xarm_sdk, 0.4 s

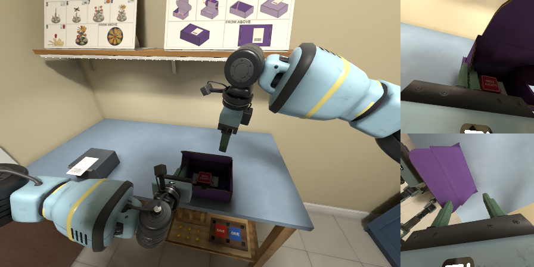R 566 -81 220, 15 5 -99, 92 -36 12, 70. L 566 60 88, 95 -19 -24, -20 -98 0, 2. Base. Camera 233 0 466, 83 0 -56, 0 -100 0
right.set_servo_cartesian([566.2, -80.7, 220.5, 172.9, -5.8, 69.2])
right.set_gripper_position(544)
left.set_servo_cartesian([566.0, 59.7, 88.1, -179.0, -76.0, -12.5])
left.set_gripper_position(16)
base.move(0.0, 0.0, 0.0)

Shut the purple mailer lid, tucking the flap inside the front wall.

right.set_servo_cartesian([550.6, -49.8, 189.1, 176.2, -0.5, 78.8])
left.set_servo_cartesian([565.9, 59.8, 88.2, -179.9, -76.2, -11.6])
left.set_gripper_position(3)
